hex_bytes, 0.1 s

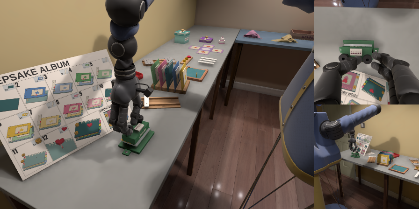R -88 413 524, 0 100 1, -46 1 -89, 25, tips 0 -25 176, 15 23 177, -15 24 178. Base. Camera 509, 1 54 84, 100 -1 0

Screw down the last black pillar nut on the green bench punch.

8038038077FE81A5CAD21800800800800800800800800800800800800
